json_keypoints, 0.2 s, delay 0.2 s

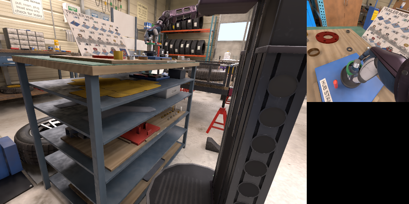R 394 -317 968, -14 40 -91, 95 32 0, 30, tips 13 10 105, 13 67 106, 5 38 53, -9 36 47, -18 35 42. Base. Camera 86 562 891, 28 -91 -30, -95 -31 5
{"arm": {"points": [410.7, -365.3, 1077.2, 370.4, -325.2, 968.6, 417.8, -309.3, 968.4], "thumb": [12.7, 10.1, 104.5], "index": [12.6, 67.5, 105.6], "middle": [5.1, 37.9, 52.8], "ring": [-8.8, 35.7, 46.9], "little": [-18.4, 35.3, 42.5]}, "base": [0.0, 0.0, 0.000]}

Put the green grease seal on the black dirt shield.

{"arm": {"points": [409.7, -365.4, 1036.5, 376.7, -323.2, 927.7, 410.0, -312.0, 927.6], "thumb": [12.7, 13.1, 104.5], "index": [12.6, 64.5, 105.6], "ring": [-9.0, 35.8, 46.8], "little": [-18.1, 35.4, 42.4]}, "base": [-0.1, 0.0, 0.000]}
